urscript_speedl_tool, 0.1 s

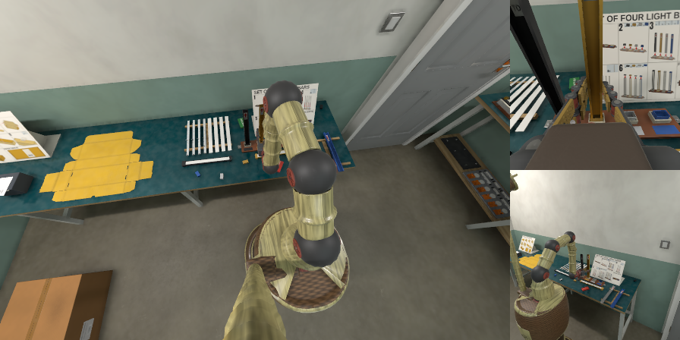R 42 846 657, -14 25 96, 99 0 15, 29. Base. Head -9 64. Camera 1726, 0 90 43, 100 0 0

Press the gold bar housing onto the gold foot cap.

speedl(in_tool([0.002, 0.000, -0.005, 0.00, 0.00, 0.00]), a=5)
rq_move(218)
set_base([0.000, 0.000, 0.00])
set_head([0.00, 0.00])
